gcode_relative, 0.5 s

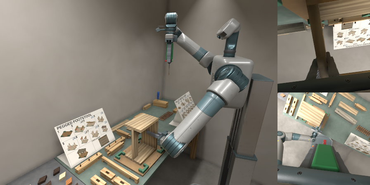R 414 -6 704, -2 -1 -100, -3 -100 1, 42. L 534 28 150, 94 -35 0, 35 94 0, 18. Base. Camera 305 1106 823, 27 -91 -31, -96 -28 1

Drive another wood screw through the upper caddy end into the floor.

T1 G91 G1 X-2.1 Y-100.9 Z-46.4 A-0.4 B0.9 C-0.7 S31.5
T2 G91 G1 X0.0 Y0.0 Z0.0 A0.0 B0.0 C0.0 S0.0
